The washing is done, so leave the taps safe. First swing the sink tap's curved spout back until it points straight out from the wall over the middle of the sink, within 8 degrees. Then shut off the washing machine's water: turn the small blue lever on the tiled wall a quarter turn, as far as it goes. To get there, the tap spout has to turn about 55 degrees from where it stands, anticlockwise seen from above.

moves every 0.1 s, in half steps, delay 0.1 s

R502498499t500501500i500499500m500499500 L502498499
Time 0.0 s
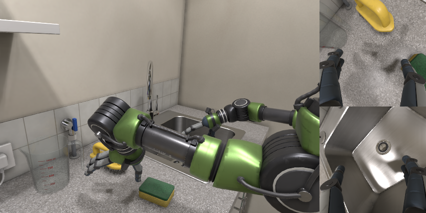C518 R544603465451582530586539534126t500425646i512574647m488574647e643544392 L469593381462585538592533518126t500575645i512426647m488426647e552542319

R499482498503500500500t500509500i500491500m500491500
R495456496t500512500i500488500m500488500
R485424493508502501500t500511500i500489500m500489500
R476396488511504502500t500510499i500490499m500490499
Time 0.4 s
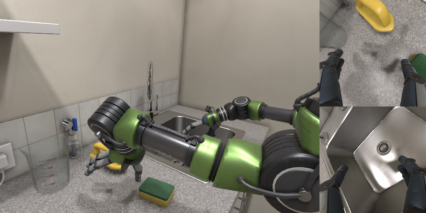C518 R544599465451582531586538535112t500435646i512564647m488564647e643543391 L469592381462585537593533518126t500575645i512426647m488426647e552542319

R467378482514504502500t500511500i500489500m500489500
R462370478514504502500t500511500i500489500m500489500
R458368476514504502500t500512500i500488500m500488500
R452370475512504503500t500511500i500489500m500489500
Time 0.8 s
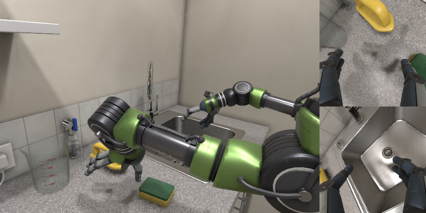C518 R538580463451579538586536536086t500447646i512551647m488551647e646543391 L469592381462585537592533518126t500575645i512426647m488426647e552542319

R447372474512502503500t500511500i500489500m500489500
R443376472512502503500t500511500i500489500m500489500
R438378473514502502500t500507499i500494499m500494499
R434382474514504502500t500503500i500497500m500497500
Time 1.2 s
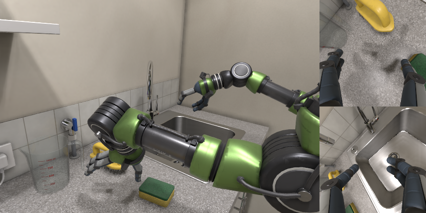C518 R530560459451575544586535537060t500461646i512538647m488538647e644544394 L469592381462585537592533518126t500575645i512426647m488426647e552542319

R426384479514504502500t500506499i500495499m500495499
R419388484514504502500t500515497i500489498m500489498
R412396494514504502500t500505500i500496500m500496500
R409408504514502502500t500496501i500502501m500502501
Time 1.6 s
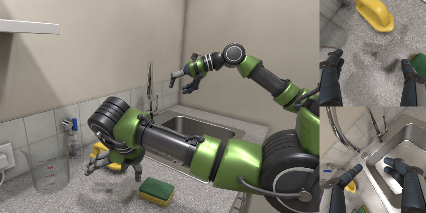C518 R517541456452571551587532538042t500471644i512530645m488530645e633544401 L469592381462585537592533518126t500575645i512426647m488426647e552542319

R415428515511502502500
R429452521510502503500
R454472518i500502500m500502500
R477486512
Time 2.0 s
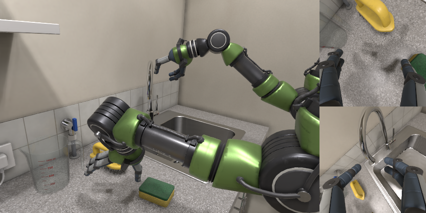C518 R503530458452567556587531538053t500464646i512534647m488534647e616542407 L469593381462585537593533518126t500575645i512426647m488426647e552542319

hold
hold
hold
hold
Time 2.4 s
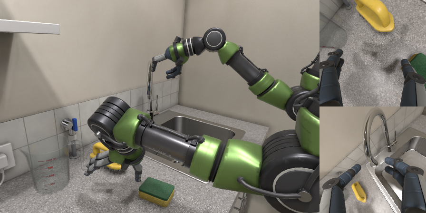C518 R501529459451566557587531538054t500464646i512535647m488535647e613541408 L469592381462585537592533518126t500575645i512426647m488426647e552542319

hold
hold
R503500498
R506498498
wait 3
